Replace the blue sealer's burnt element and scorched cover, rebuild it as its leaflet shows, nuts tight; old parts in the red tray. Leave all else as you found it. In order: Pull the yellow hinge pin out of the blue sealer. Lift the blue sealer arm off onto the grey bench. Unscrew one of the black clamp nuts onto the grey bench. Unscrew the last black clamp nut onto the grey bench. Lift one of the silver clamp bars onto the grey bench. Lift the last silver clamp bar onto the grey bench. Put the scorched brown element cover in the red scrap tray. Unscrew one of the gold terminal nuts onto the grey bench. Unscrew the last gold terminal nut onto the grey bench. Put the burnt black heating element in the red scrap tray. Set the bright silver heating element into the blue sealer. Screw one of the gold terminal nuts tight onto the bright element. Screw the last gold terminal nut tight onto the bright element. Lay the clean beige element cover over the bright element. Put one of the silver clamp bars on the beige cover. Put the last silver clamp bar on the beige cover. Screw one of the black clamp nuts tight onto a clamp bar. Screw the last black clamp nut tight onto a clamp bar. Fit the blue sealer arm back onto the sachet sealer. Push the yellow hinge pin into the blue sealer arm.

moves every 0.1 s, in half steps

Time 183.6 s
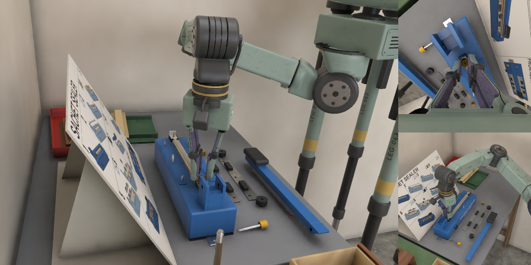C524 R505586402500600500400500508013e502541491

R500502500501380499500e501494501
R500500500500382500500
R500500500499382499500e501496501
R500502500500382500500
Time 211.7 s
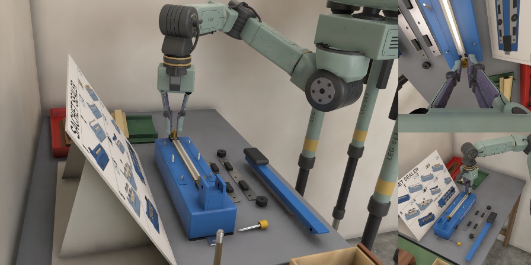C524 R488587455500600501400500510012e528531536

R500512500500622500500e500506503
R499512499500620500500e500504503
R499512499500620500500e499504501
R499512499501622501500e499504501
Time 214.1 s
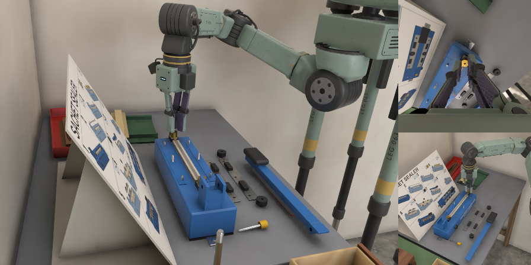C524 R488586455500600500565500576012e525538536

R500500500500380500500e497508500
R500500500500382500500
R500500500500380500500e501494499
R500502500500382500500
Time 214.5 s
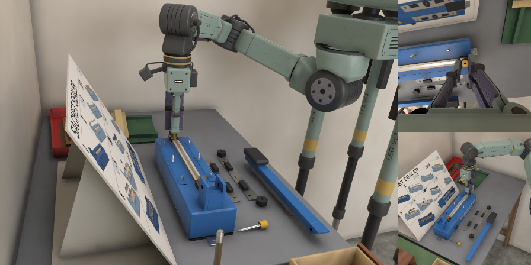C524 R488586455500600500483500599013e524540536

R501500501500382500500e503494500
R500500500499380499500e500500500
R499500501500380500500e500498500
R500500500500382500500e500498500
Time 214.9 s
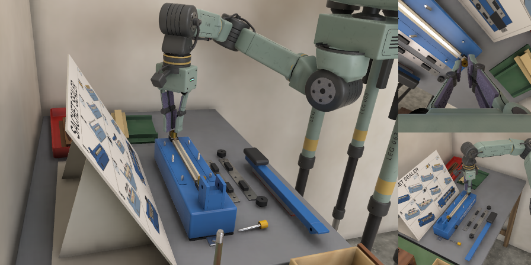C524 R488586455500600500408500539012e524540536

R500500500500382500500e497504497
R500500500499380499500e501496499
R500502500499382499500
R500500500500380500500e501498501
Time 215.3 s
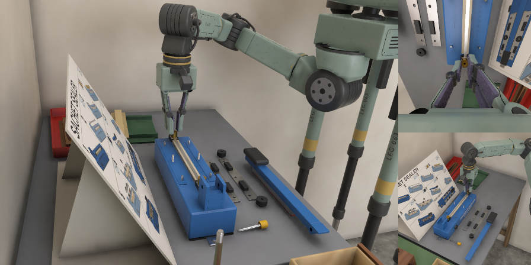C524 R488586455500600500411500455012e524541536

R500500500500380500500e500498500
R500500500500382500500e503492500
R500500500500382500500e500500500
R500500500500380500500e499506501
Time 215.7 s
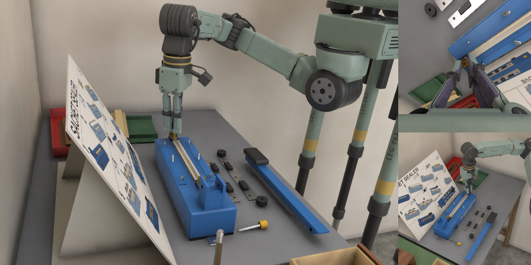C524 R488586455500600500479500402012e524540536

R500500500500382500500e500500500
R500502500500380500500e497508500
R500500500500382500500
R500502500499386499500
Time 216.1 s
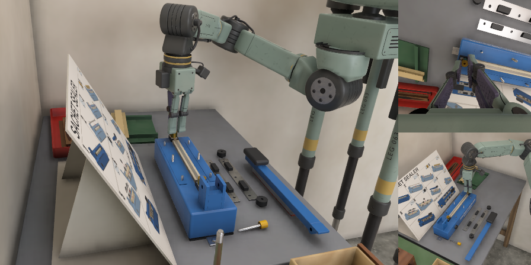C524 R488586455500600500561500421012e523543536

R500508500500428500500
R500514500500484500500
R501512499501544499500
R500512500501594499500
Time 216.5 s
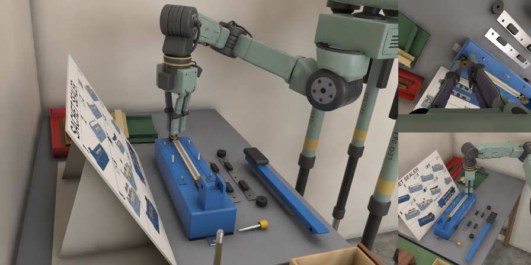C524 R488587455499600500579500439012e522545536

R500512500501616499500
R500512500500622500500e516460502
R500512500500624500500
R500512500500624500500e511472500
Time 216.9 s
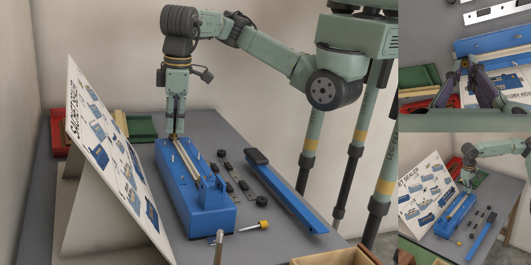C524 R488587455499600500498500400012e525537537

R499512499500620500500e507480499
R499512499500622500500
R499512499500622500500e509480497
R499512499499620499500e503496500
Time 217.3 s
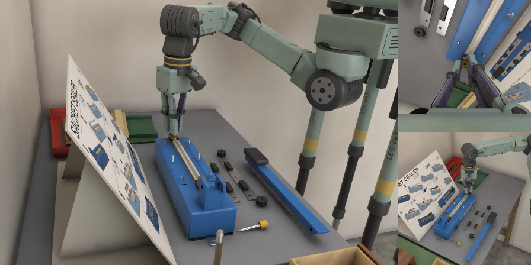C524 R488587455499600501422500438013e527532536

R499512499499622499500e500504503
R499512499500622500500e499504501
R500512500500624500500e503496500
R500512500500624500500e501502501
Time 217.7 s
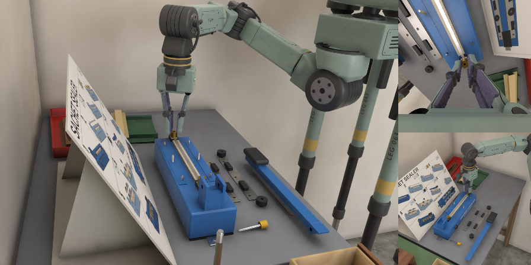C524 R488587455500600500400500510012e528531536

R500512500500622500500e501500501
R500512500500620500500e499506501
R499512501500620500500e500500500
R499512501500624500500e497508500
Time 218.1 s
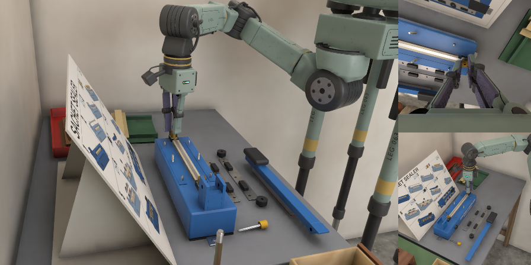C524 R488587455500600500454500589012e528531536

R500512500500622500500e500502500
R500512500500622500500e497508500
R500512500501620499500e499500499
R500512500501622499500e496508501
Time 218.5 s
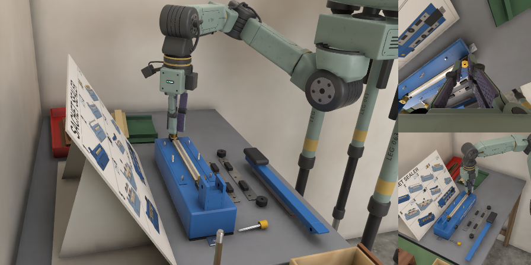C524 R488587455500600500539500592012e528531536

R500512500500622500500e500500500
R500512500500622500500e504492499
R500512500501624499500e503494500
R500512500501614499500e499502501
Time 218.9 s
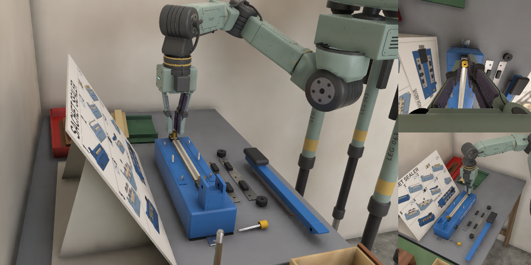C524 R488587455500600500596500528012e528530536

R500512500500572500500e499504501
R500510500500528500500
hold
hold
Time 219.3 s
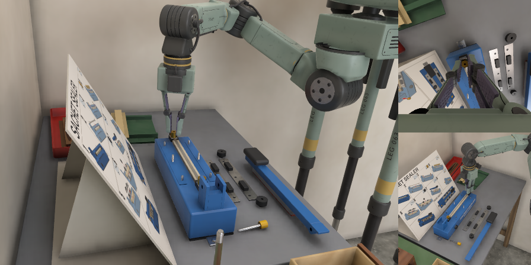C524 R488587455499600500600501497012e528529536

R500504500
R500496500500494500500
R500494500500452500500
R500496500500408500500
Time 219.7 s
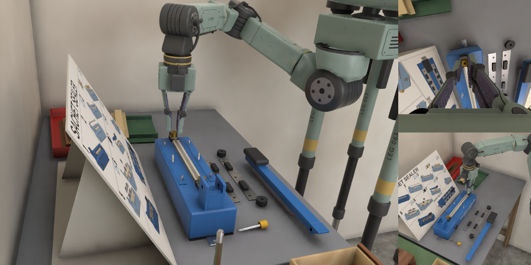C524 R488586455500600500598500520012e528531536

R500500500501386499500
R500502500501380499500e480550502
R501500499499380499500
R500502500499380499500e493522501
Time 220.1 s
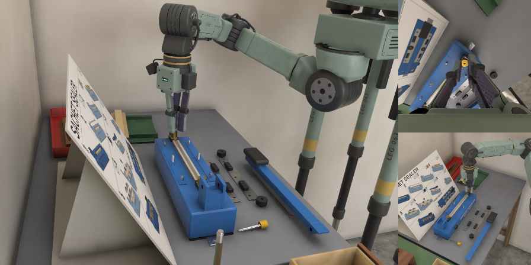C524 R488586455500600500547500588012e524540536

R500502500500382500500e500500500
R500500500500382500500e499502499
R500500500500380500500e500498500
R500500500500380500500
